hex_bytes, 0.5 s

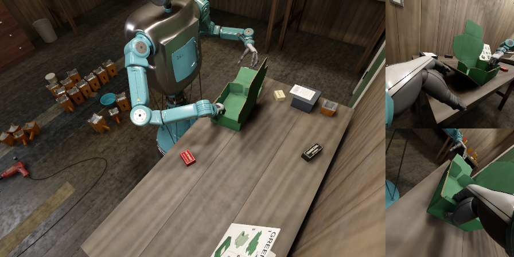R 51 956 807, 5 100 5, 66 -7 74, 4, tips 15 40 122, 21 57 124, 4 62 124. L 254 923 1218, -51 54 -66, -65 26 72, 93, tips 15 7 124, 21 -101 126, 4 -101 126. Base. Camera 1804, -7 79 61, 100 9 0

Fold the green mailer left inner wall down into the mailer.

800800800800800800FFD8008008008008008008008008007F981F9EF8747978C708F800800800800800800800800800800800800
